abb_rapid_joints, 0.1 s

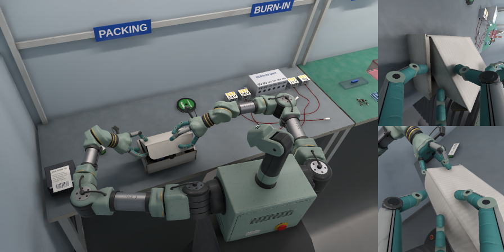R joints 88 14 -87 109 -112 44 -29, 420 198 975, 3 82 -57, 46 -52 -72, 60, tips 0 -38 147, 33 19 146, -33 18 146. L joints 58 76 -58 93 -75 85 -68, 454 346 907, 13 -75 -64, 59 -46 66, 59, tips 0 38 147, 33 -19 147, -32 -20 146. Torso joints 285. Base. Camera -418 411 2006, 64 -20 -74, -24 -97 5
T_ROB_R: MoveAbsJ [88.4,14.0,-87.5,108.8,-111.5,44.1,-28.9], vmax, fine, tool0;
T_ROB_R: g_MoveTo 60.0;
T_ROB_R: Set_thumb [0.0,-38.4,146.7];
T_ROB_R: Set_index [32.8,18.7,146.4];
T_ROB_R: Set_middle [-33.5,17.5,145.9];
T_ROB_L: MoveAbsJ [57.8,76.2,-58.4,93.1,-74.9,85.1,-67.9], vmax, fine, tool0;
T_ROB_L: g_MoveTo 59.4;
T_ROB_L: Set_thumb [0.0,37.5,146.5];
T_ROB_L: Set_index [32.6,-18.9,146.7];
T_ROB_L: Set_middle [-32.3,-19.9,146.4];
Set_torso [284.9];
Set_base [0.0,0.0,0.0];

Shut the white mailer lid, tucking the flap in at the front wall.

T_ROB_R: MoveAbsJ [86.3,13.7,-87.7,105.3,-109.7,43.4,-30.2], vmax, fine, tool0;
T_ROB_R: Set_thumb [0.0,-38.4,147.0];
T_ROB_R: Set_index [32.6,18.4,146.4];
T_ROB_R: Set_middle [-32.9,19.3,146.1];
T_ROB_L: MoveAbsJ [59.5,77.6,-57.9,90.2,-75.4,89.8,-71.3], vmax, fine, tool0;
T_ROB_L: g_MoveTo 43.1;
T_ROB_L: Set_thumb [0.0,36.6,146.6];
T_ROB_L: Set_index [21.2,-12.6,146.7];
T_ROB_L: Set_middle [-22.5,-12.8,146.5];
Set_base [0.0,0.1,0.0];
